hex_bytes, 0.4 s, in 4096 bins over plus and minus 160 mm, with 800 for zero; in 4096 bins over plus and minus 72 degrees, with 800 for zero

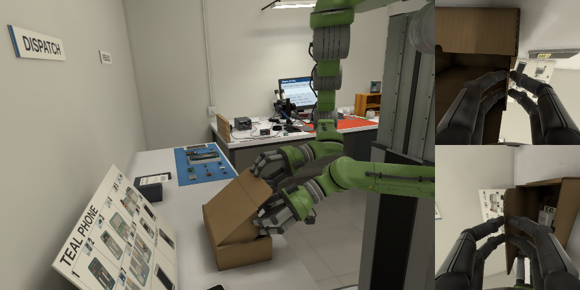R 94 332 742, -94 26 -20, 25 97 5, 1, tips 18 -10 145, 18 7 145, -18 8 145, -18 -9 145. L 76 406 599, -89 43 -11, 15 5 -99, 2, tips 18 10 147, 18 -8 146, -18 -9 146, -18 9 146. Base. Camera 1320, -2 29 96, 100 8 0

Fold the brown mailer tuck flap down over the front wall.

800800800800800800FFF80088F7AE80074277F80074377F8008BD77C7FE8028047FD7FD802DB980086D7F78007A480080079D802800859801800800800
